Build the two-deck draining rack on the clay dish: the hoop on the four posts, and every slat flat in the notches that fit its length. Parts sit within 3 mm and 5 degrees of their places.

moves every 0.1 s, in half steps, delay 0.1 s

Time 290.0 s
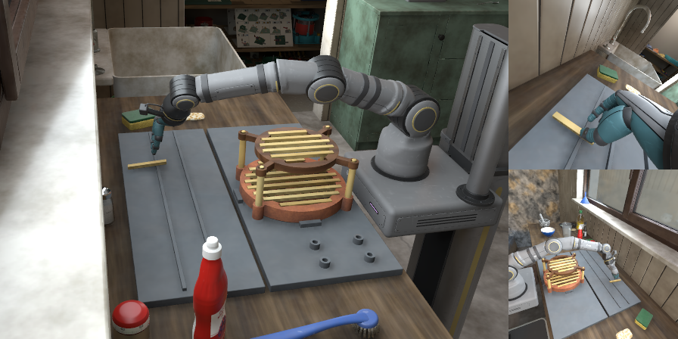C531 R449676567475596485478509597007t513525605i513553605m505536562e547620555

hold
R500502500
hold
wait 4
R501498502
R503498501
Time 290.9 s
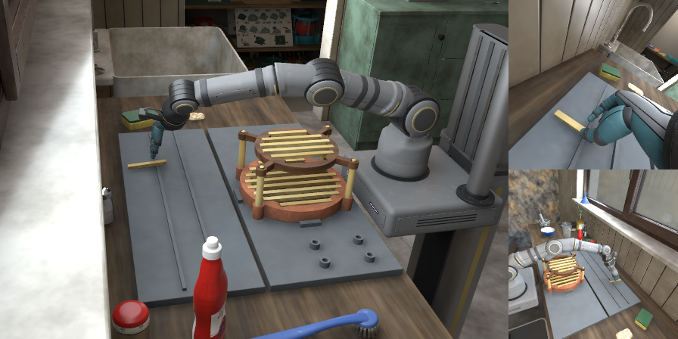C531 R449678567474595485478510597007t513525605i513553605m505536562e547621555

hold
hold
hold
R499512503
R499526503
R499534503
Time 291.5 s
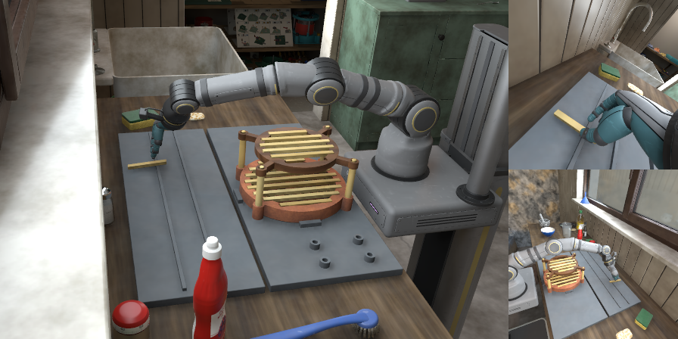C531 R449678567474595485478510597007t513525605i513553605m505536562e547620555

R500530500
R500522500
R500516500
hold
hold
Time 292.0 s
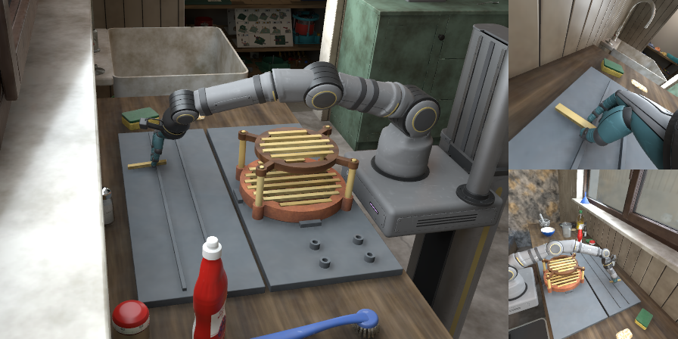C531 R449685567475595485478510597007t513525605i513553605m505536562e546623555

hold
Rt500503500i500498500
Rt500505500i500496500
Rt500505500i500496500
Rt500505500i501495500
Rt500503499i500497499
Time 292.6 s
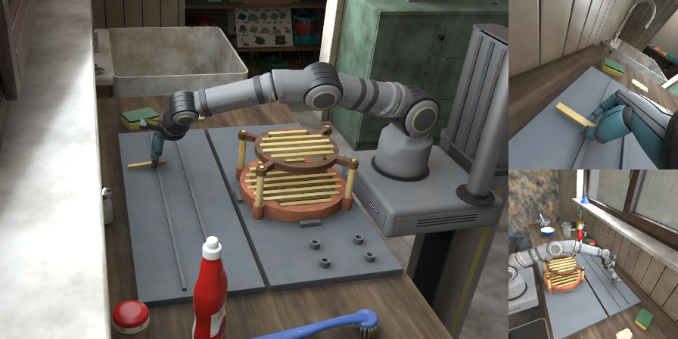C531 R449685567474595485478510597002t513529605i513551606m505536562e546623554

Rt501505498i501495498m500500498
Rm500500497
R501494502t500507498i501494498
R501488502m500500497
R501474502
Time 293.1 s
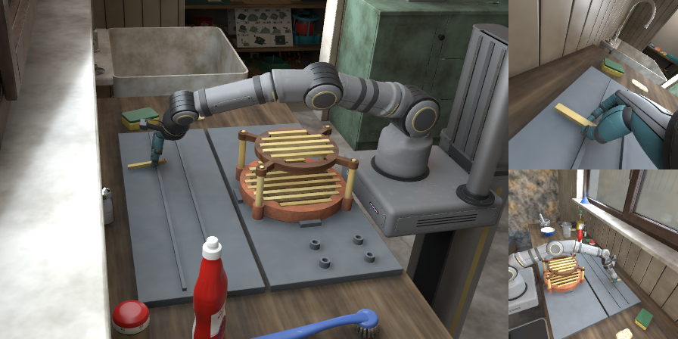C531 R449685567474595485478510597001t513529604i513550605m505537560e546623554

R503462501
R512442497m500500498
R525428491
R548418482498500501500
R568414477494500501500
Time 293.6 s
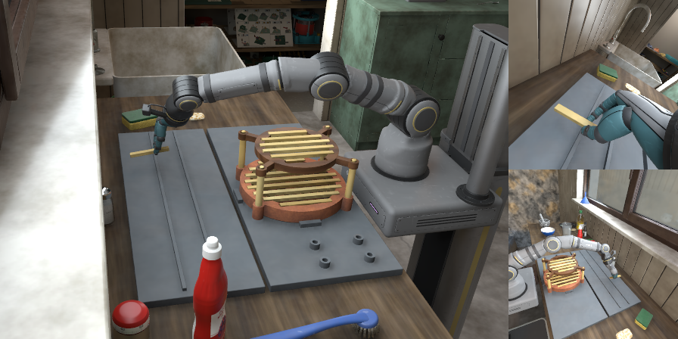C531 R452674566474595484477510597001t512530604i513550605m505537557e549616554

R587418469492500503500
R599428466491500501500
R607438464493500500500
R611446462493500500500
R614454460494500501500
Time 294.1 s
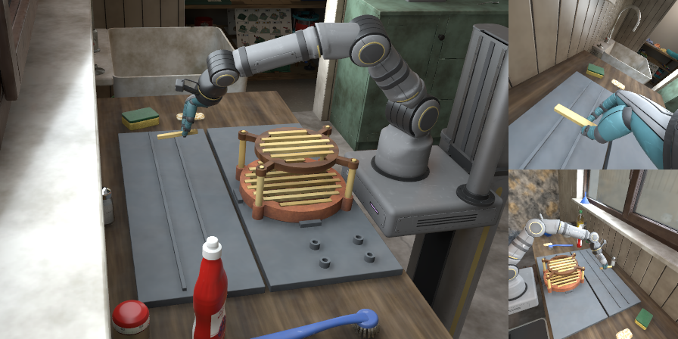C531 R469659560472594480477514596001t512530604i513550605m505537556e567594551

R617460458494500501500
R617464458493500500500
R619470456493500500500t502507499i501494499m500500499
R620474458493500500500
R620478458494500501500
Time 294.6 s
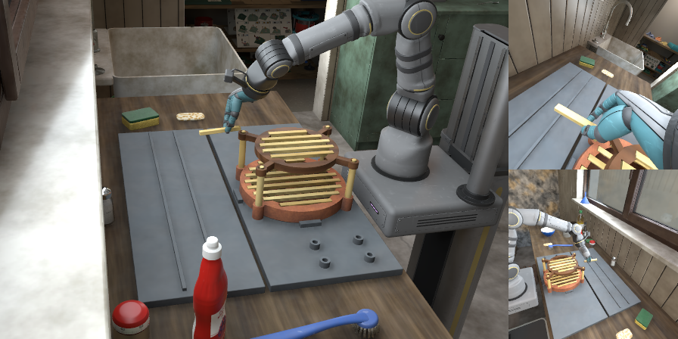C531 R495650550471592474477519595001t513530605i513550605m505537556e590580558

R619482456494500501500
R621488455494500501500
R621492455493500500500
R619498456491500501500
R611506459491498501500
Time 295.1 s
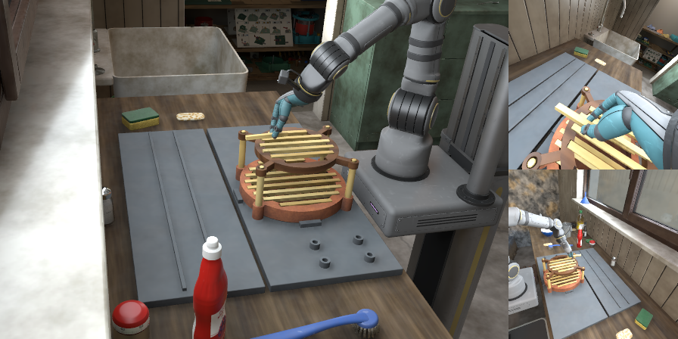C531 R522646540469590470476524594001t514530605i513551606m505537556e605576576

R600514464
R579522472496500500500
R556528480
R530526488497500499500
R515520493
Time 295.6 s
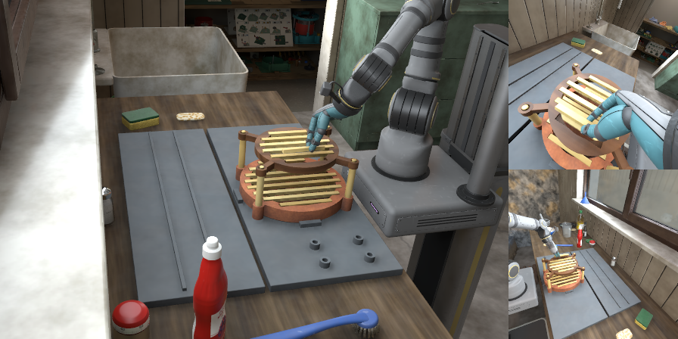C531 R543650533468588465475528593001t514530605i513551606m505537556e611578585

R503512498
hold
hold
hold
Rt500506498
hold
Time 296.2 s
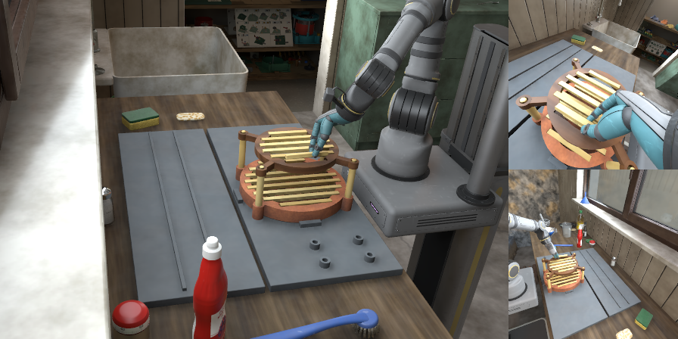C531 R545652532469588465475528593001t514530605i513551606m505537556e611577584

hold
R496500500
hold
hold
hold
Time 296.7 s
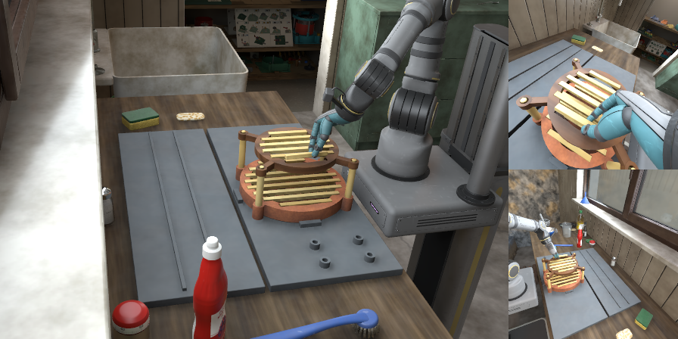C531 R544652532469588465475528593001t513530605i513551606m505537556e610577584

hold
Rm499498500
hold
hold
Rm500499499
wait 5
R501504497508500505500
R503510493515502509500
R503512493515502509500
R501510497
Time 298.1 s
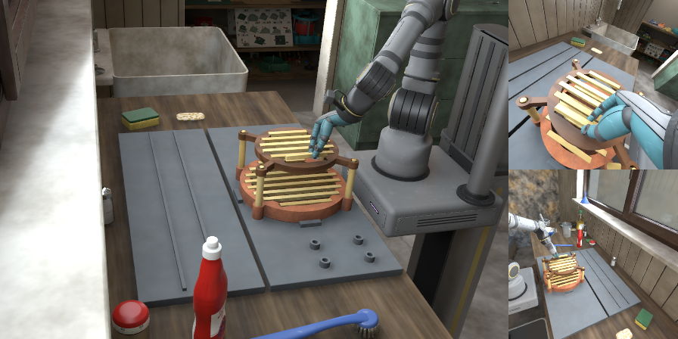C531 R544653532467588467475526593000t513530605i513551606m505535555e610577582

R499506503
R498504504
R498502504
R498502504
hold
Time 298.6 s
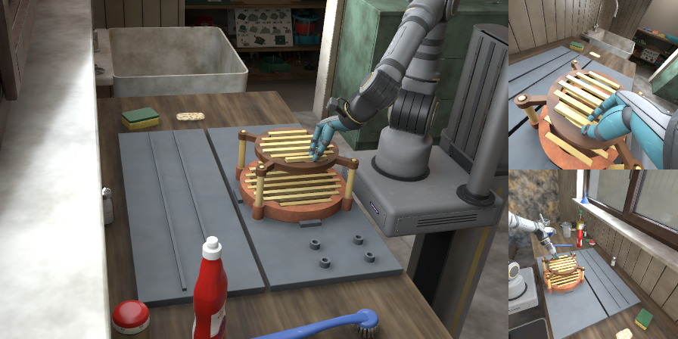C531 R545655531464589472475520595000t513530605i513551606m505535555e609577580

R498500501497500499500
R498500501
R498500501496500498500
hold
hold
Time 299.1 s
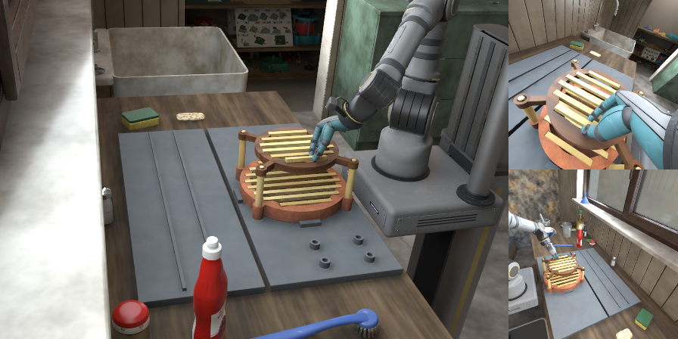C531 R545655531464589471475521594000t513530605i513551606m505535555e609577581

hold
R498502501
R498504501
hold
Rm500499499
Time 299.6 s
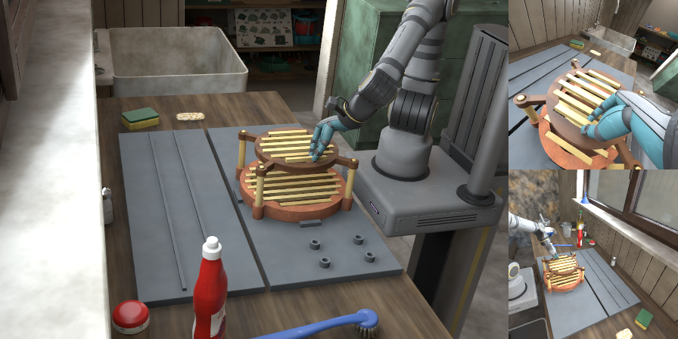C531 R545655531465589470475522594000t514530605i513551606m505535555e609577581

hold
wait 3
R498500501t500504499
hold
hold
hold
